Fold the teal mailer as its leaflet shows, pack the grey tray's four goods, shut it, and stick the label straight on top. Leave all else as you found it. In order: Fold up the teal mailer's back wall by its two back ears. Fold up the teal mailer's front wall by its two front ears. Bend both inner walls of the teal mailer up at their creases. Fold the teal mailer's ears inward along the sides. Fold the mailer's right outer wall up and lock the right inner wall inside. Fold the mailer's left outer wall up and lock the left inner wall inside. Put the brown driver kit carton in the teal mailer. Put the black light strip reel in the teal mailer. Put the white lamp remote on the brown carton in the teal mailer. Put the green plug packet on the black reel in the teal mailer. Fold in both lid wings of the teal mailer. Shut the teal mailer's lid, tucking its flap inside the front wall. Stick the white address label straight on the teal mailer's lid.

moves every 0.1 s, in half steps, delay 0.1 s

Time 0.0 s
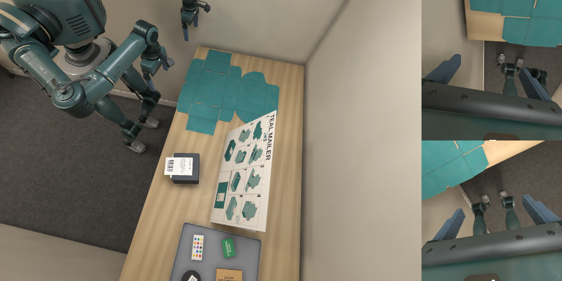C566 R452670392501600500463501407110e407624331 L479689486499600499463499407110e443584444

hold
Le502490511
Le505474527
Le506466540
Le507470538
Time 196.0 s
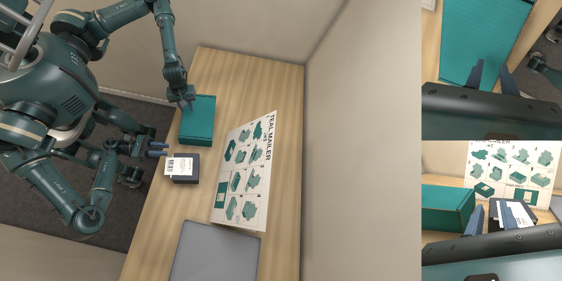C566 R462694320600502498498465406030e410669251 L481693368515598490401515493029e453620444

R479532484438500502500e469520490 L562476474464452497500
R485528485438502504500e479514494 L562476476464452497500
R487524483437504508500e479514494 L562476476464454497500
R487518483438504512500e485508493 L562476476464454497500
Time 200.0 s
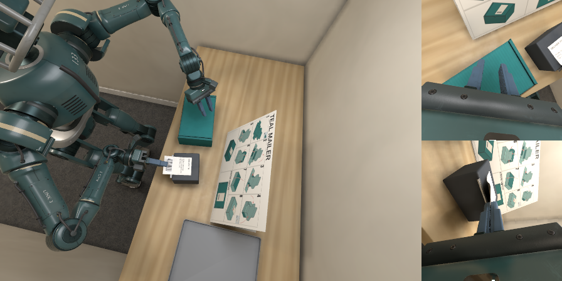C566 R462699307598517486517401498000e399669243 L503684359532587462424500435029e453624447

R488442530
R508456555
R530474583
R549488601e592528602
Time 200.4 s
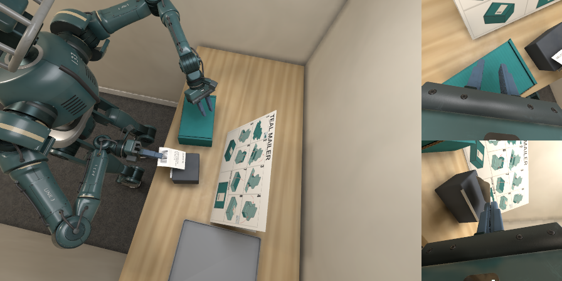C566 R460687314598517486517402498000e405669246 L503684359532587462424500435029e453624447

R559494614500502498500
R561494614500504498500
R559498614500504500500e559518622
R559500614500506500500e549510624
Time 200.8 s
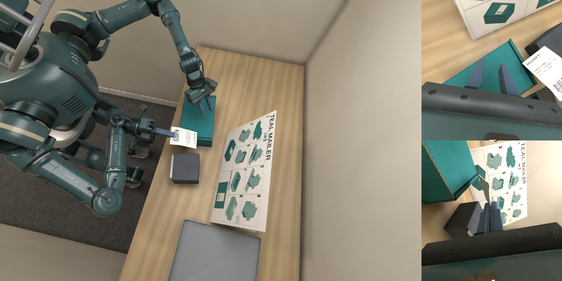C566 R471685336597517484516401497000e423675270 L503684359532587462424500435029e453624447

R557502613500508500500e536506625
R552504606500508502500e523504619
R532504567e510500573
R511502525
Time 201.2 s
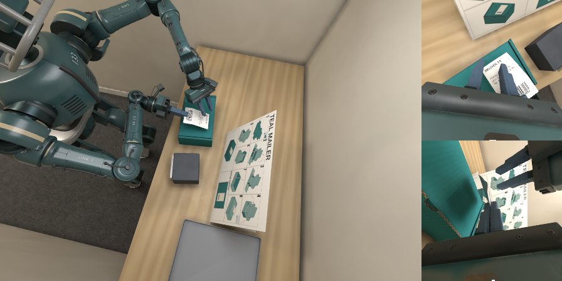C566 R483685360596517478517401497000e431677297 L503684359532587462424500435029e453624447

hold
hold
hold
hold
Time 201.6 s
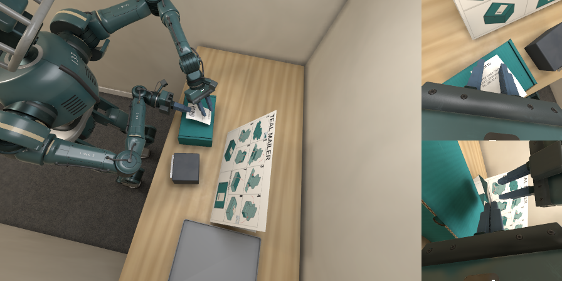C566 R485685363596518478517402497000e431677300 L503684359532587462424500436029e453624447

R500500498
hold
R500500498
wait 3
R500518500
